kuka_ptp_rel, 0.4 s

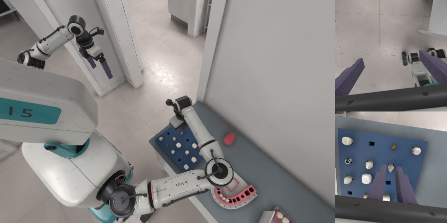R joints 95 41 -94 103 -86 88 -17, 454 -173 938, -1 1 -100, 98 -20 -1, 21. L joints 124 61 -93 100 112 -113 43, 400 330 1145, 0 0 -100, 0 -100 0, 128. Torso joints 362. Base. Camera 131 -388 1786, 37 35 -86, 62 -78 -5

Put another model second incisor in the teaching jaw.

R: PTP_REL {A1 -2.94, A2 0.04, A3 -1.43, A4 0.27, A5 -2.94, A6 -2.77, A7 -0.13}
L: PTP_REL {A1 0.02, A2 0.02, A3 0.02, A4 0.05, A5 0.02, A6 -0.01, A7 0.04}
